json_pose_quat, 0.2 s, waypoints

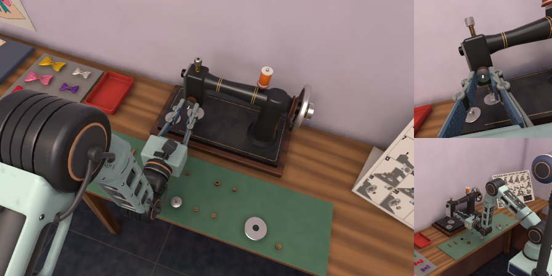R 698 -19 141, 100 -1 0, -1 -100 -1, 26. Base. Camera 244 -183 750, 53 12 -84, 31 -95 6
{"arm": {"position": [0.698, -0.019, 0.141], "rotation": [0.000, 0.707, -0.008, 0.707], "gripper": 0.026}, "base": [0.000, 0.000, 0.000]}

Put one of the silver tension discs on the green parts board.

{"arm": {"position": [0.662, -0.018, 0.138], "rotation": [-0.002, 0.710, -0.007, 0.704], "gripper": 0.000}}
